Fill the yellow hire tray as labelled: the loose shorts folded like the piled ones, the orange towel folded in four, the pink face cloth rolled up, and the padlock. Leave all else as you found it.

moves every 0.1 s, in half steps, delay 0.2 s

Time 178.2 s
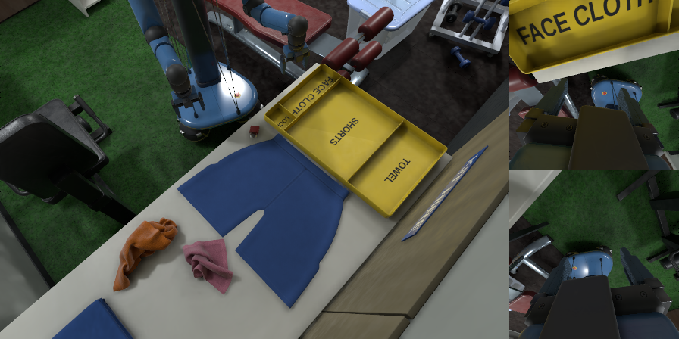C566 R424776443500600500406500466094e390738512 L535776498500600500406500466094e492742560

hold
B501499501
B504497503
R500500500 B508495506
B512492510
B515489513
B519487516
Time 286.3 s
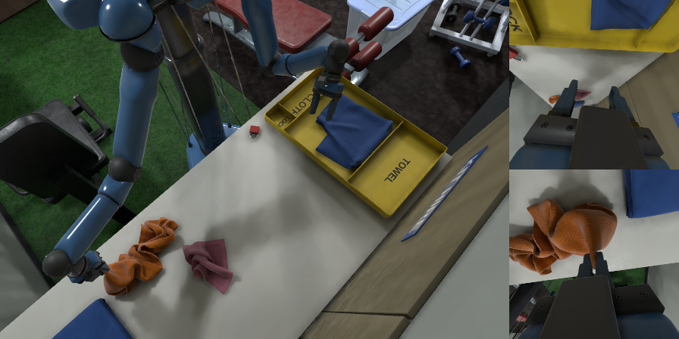C566 R362771281505600505426507434011e391716351 L554743414481577440574471439060e509745481

R500460502e500460500 L500462502e498460501
R500460502e500460500 L500460502e498460501
R500462500e500460500 L500462500e498460501
R500462500e500460500 L500460500e500460500
R500460500e500460500 L500460500e500460500
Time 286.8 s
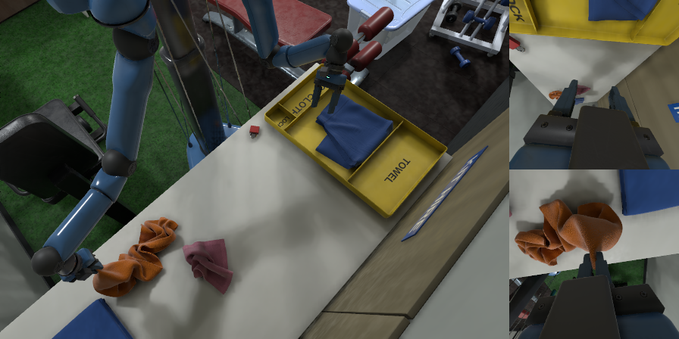C566 R362760281505600505426507434011e391705352 L554732414481577440574471439060e509733481

R500458500e500460500 L500458500e500460500
R500460500e500460500 L500460500e500460500
R500460500e500460500 L500462500e500460500
R500460500e500460500 L500462500e500460500
R500460500e500460500 L500460502e500460500
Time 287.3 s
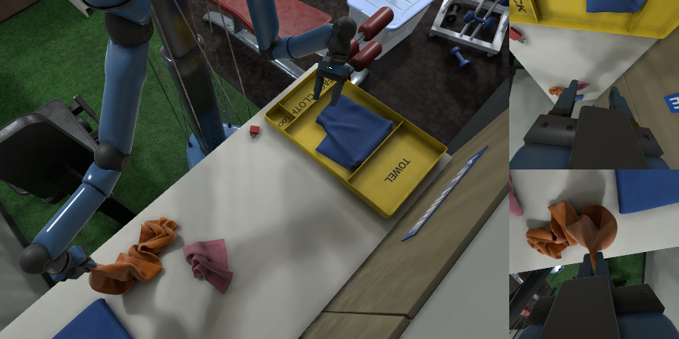C566 R362750281505600505426507434011e391694351 L554722414481577440574471439060e509722481

R500462502e500462500 L500462502e498460501
R500468502e500462500 L500468500e495460503
R500476500e500466500 L500476500e493466504
R500486500e500480500 L500486500e495480503
hold
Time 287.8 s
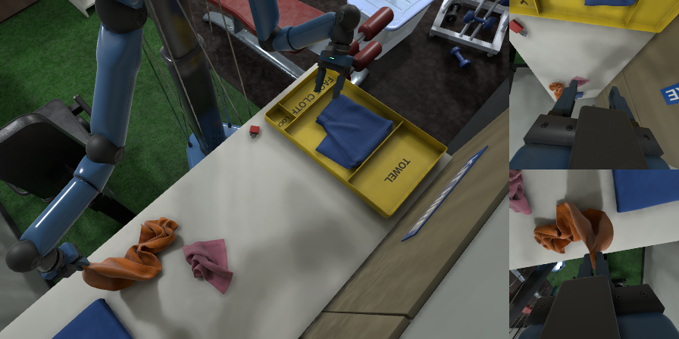C566 R362740281505600505426507434011e391684352 L554711414481577440574471439060e508712481

hold
hold
hold
hold
hold
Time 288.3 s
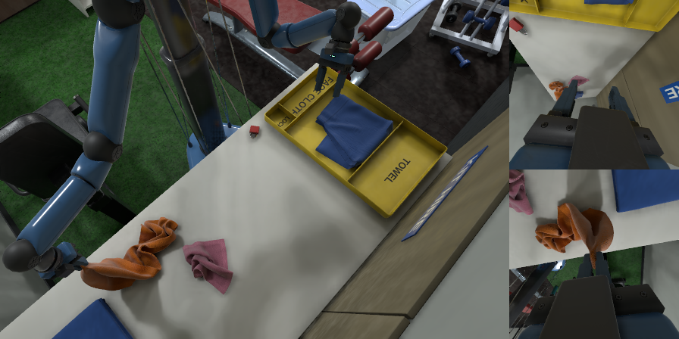C566 R362739281505600505426507434011e391683352 L554711414481577440574471439060e508711482

hold
R504476501491498504500
R506454501484496508500
R510446502482496508500
R510444502482498508500
R510446502479498509500
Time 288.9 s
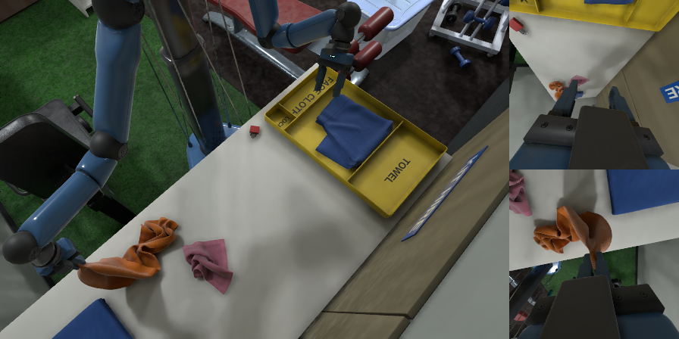C566 R363731281501600495427497432011e394688356 L554711414481577440574471439060e508711482

R510446502479496509500
R512446503482496508500
R512446501482498508500
R512446501482498508500
R514446501482496508500
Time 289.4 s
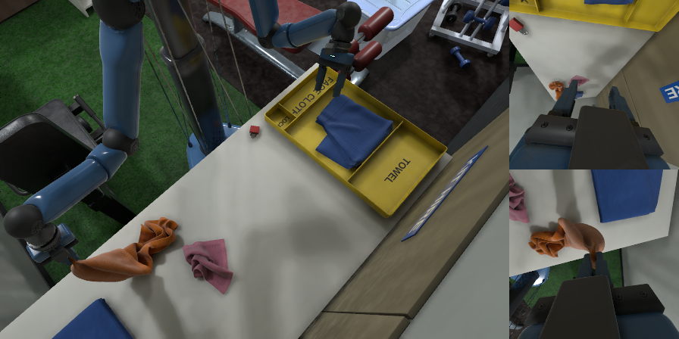C566 R366716282493597476430478433011e398695363 L554711414481577440574471439060e508711482

R516446502481496510500
R514444501479496509500
R514444501480496507500
R516444502482498508500
R516444502482498508500
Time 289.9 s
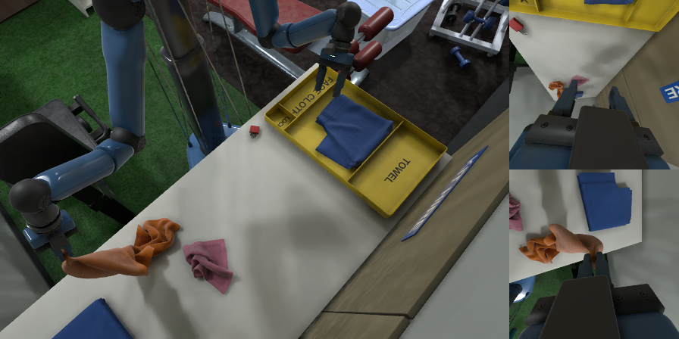C566 R371700282485589456435458437011e401698366 L554711414481577440574471439060e508711482

R516444502482496508500
R518444502482494508500
R520444503482494506500
R520442503482494506500
R522440503482494506500
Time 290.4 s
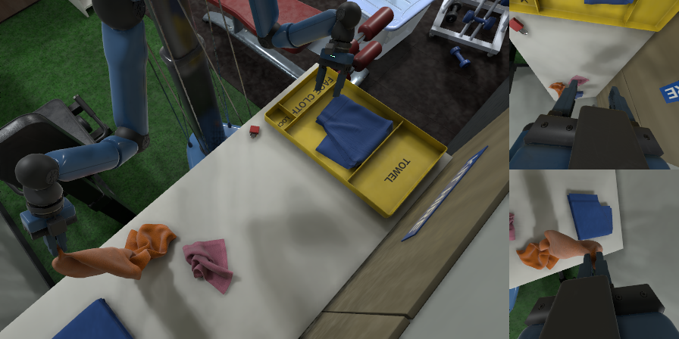C566 R375686283482580442440444442010e403699367 L554711414481577440574471439060e508711482

R522440501485494504500
R524440502485492504500
R524440502482492506500
R526440502482494506500
R529440501483494504490
